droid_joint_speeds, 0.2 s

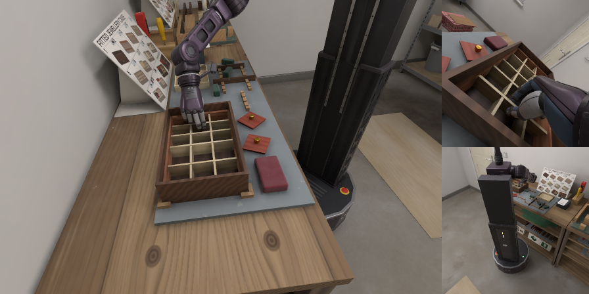R joints 55 20 -67 46 93 -46 -53, 595 -78 910, 0 4 -100, 51 86 3, 2, tips 13 32 105, 20 47 106, 6 46 106, -8 35 51, -18 34 47. Torso joints 827. Base. Camera 858 411 1319, -41 -61 -68, -79 61 -7

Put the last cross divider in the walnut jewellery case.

[0.00, 0.00, 0.00, 0.01, 0.00, 0.00, 0.01, 0.90, 0.005, -0.022, 0.000, 0.001, 0.018, -0.001, 0.001, 0.027, 0.000, 0.000, 0.000, 0.000, 0.000, 0.000, 0.000, 0.000, 0.000, 0.000, 0.00]
